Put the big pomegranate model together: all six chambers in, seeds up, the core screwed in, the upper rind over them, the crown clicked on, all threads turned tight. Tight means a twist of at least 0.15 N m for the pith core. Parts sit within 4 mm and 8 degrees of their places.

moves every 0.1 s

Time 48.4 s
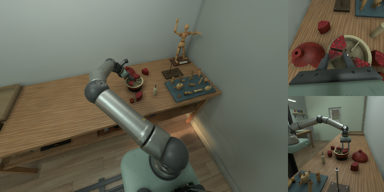C553 R474663426553579530550500413054e453589323

hold
hold
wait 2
R500497500
R500493500
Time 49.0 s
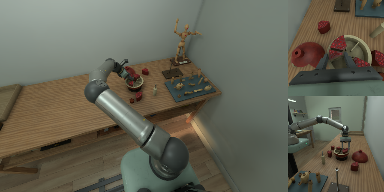C553 R474663426553579530550500413051e453588323

R499484497499498501500
R497478492499494501514
R493484481500489502500
R489494470500485503500
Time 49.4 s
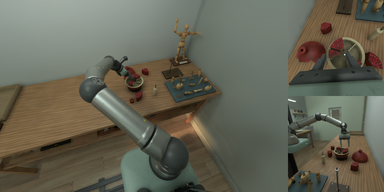C553 R473656422548581535558500419065e453579316

R488499464500483502500
R488502464500482501500
R488504465501482501500
R488503465502483501500
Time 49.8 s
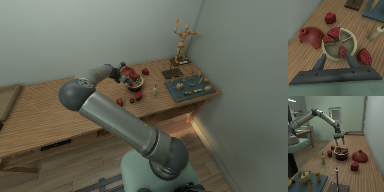C553 R467656406535581547578503438065e452565299

R488504465502483500500
R488505465503482499500
R488506465504482499500
R487506465504483498500
